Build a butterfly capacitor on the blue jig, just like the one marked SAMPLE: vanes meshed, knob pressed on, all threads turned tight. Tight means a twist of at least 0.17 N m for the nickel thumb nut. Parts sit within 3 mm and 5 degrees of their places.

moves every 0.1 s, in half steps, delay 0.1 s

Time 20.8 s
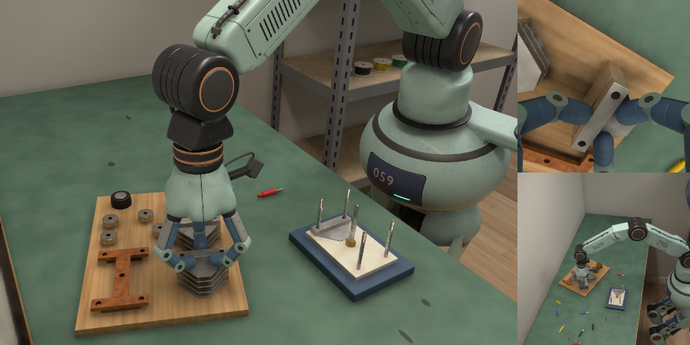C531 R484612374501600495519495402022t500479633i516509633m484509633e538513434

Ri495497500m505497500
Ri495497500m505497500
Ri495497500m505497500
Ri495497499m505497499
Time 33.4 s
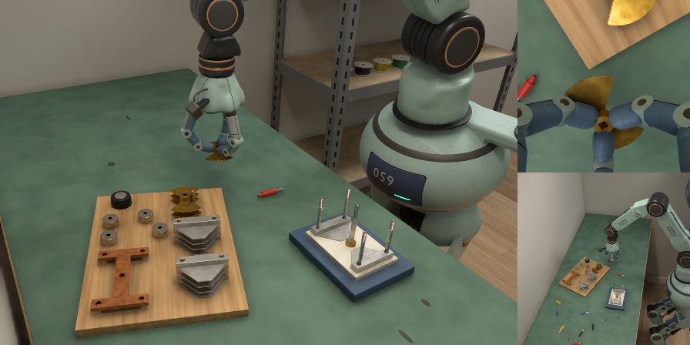C531 R486607446499600499435500576012t500486632i512507632m488506632e546487465

R545508599t500510494i487492490m512493491
R531516565
R517526535
R507534513t500508495i489493492m510494492
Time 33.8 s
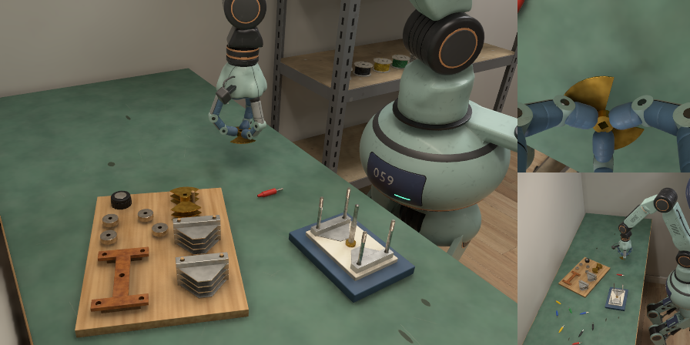C531 R495610465500600499435500576011t500486632i512507632m488506632e552481473

R501542504t500506497i491494494m508496494
R498544500
R500540500
R500534500
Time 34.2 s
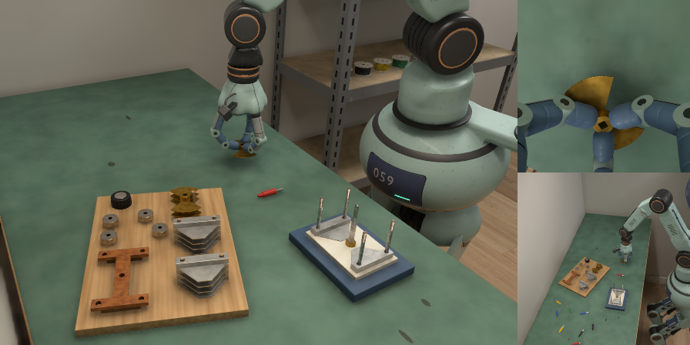C531 R495619466500600500435500576012t500486632i512507632m488506632e546485472

R500528500t500507496
R500518500
R500508500
Rm508495494
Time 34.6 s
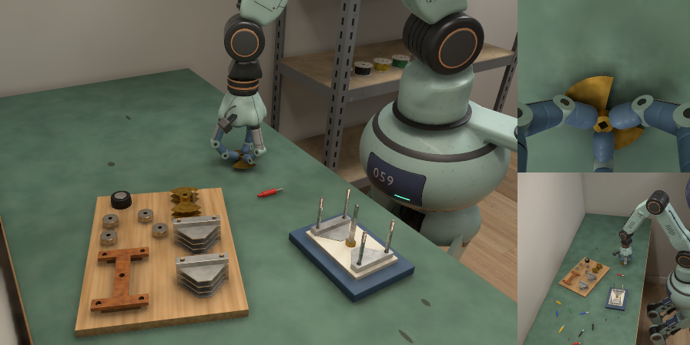C531 R495624466500600500435500576012t500486632i512507632m488507632e542488471

hold
R500500500
hold
R500502498
R500506498498500500500
R500510498
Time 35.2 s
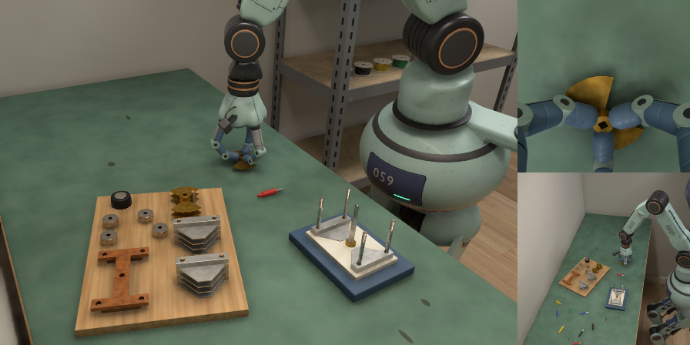C531 R495624466500600500435500576012t500486632i512507632m488506632e542488471

R500510500498500502500
R500510500
R502508500
R500500500i490493492m509495493
